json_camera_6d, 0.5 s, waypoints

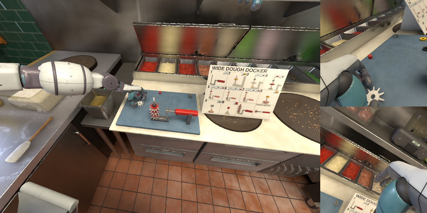R 272 -324 347, 0 67 74, 25 -71 65, 119, tips 21 -14 152, 30 130 154, 6 130 155. L -137 -28 794, 24 77 60, -66 58 -48, 22, tips 24 -28 133, 25 -88 135, 9 -54 93. Base. Head 14 48. Camera 1500, 0 -67 -74
{"right": {"position": [0.272, -0.324, 0.347], "rotation": [-0.968, -0.186, 0.167, 0.250, -0.714, 0.654], "gripper": 0.119, "thumb": [0.021, -0.014, 0.152], "index": [0.030, 0.130, 0.154], "middle": [0.006, 0.130, 0.155]}, "left": {"position": [-0.137, -0.028, 0.794], "rotation": [0.718, 0.278, -0.638, -0.656, 0.579, -0.484], "gripper": 0.022, "thumb": [0.024, -0.028, 0.133], "index": [0.025, -0.088, 0.135], "middle": [0.009, -0.054, 0.093]}, "base": [0.000, 0.000, 0.000], "head": [0.253, 0.833]}

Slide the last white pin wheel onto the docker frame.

{"right": {"position": [0.271, -0.324, 0.348], "rotation": [-0.968, -0.186, 0.167, 0.250, -0.714, 0.654], "gripper": 0.119, "thumb": [0.021, -0.014, 0.152], "index": [0.030, 0.130, 0.154], "middle": [0.006, 0.130, 0.155]}, "left": {"position": [-0.138, -0.022, 0.799], "rotation": [0.718, 0.278, -0.638, -0.655, 0.579, -0.485], "gripper": 0.012, "thumb": [0.024, -0.033, 0.133], "index": [0.026, -0.078, 0.135], "middle": [0.009, -0.054, 0.092]}, "base": [0.000, 0.000, 0.000], "head": [0.252, 0.830]}
